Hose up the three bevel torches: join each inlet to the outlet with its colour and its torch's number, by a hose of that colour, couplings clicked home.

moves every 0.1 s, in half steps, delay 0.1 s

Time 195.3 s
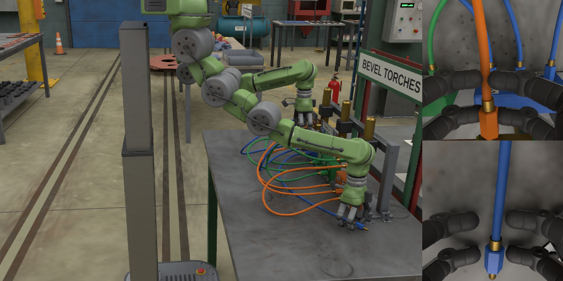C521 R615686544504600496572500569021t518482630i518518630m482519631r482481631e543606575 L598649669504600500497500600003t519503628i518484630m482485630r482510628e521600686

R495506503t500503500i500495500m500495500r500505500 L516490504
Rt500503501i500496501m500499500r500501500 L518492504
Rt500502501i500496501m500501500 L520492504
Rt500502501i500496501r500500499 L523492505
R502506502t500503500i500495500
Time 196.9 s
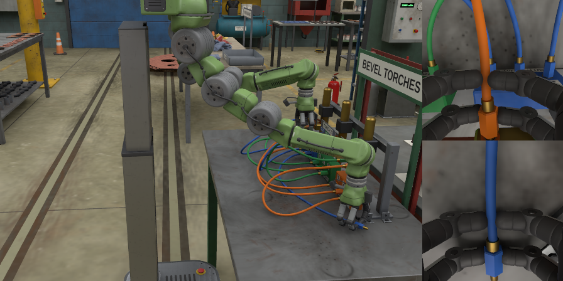C521 R615687545503600496572500569004t518490629i518509629m482513628r482487629e543606575 L599649669504600500497500600003t519503628i518484630m482485631r482510628e523599686

L514490503
L521490505
L528490504
L528494504
L520500504
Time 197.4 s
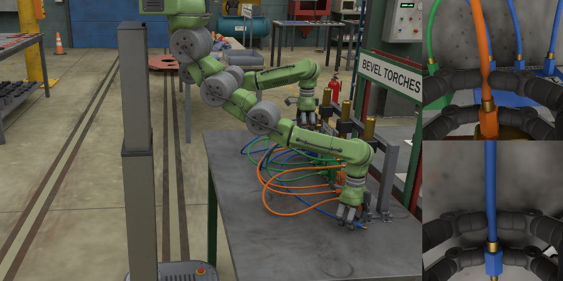C521 R614687544504600496572500569004t518490629i518510629m482513628r482487629e543606575 L601649669503600501498499600003t519503628i518484630m482485631r482510629e524598685

L510498502
R504504501t500515491 L500496502
Ri500477484 L496496501
L494498501
hold
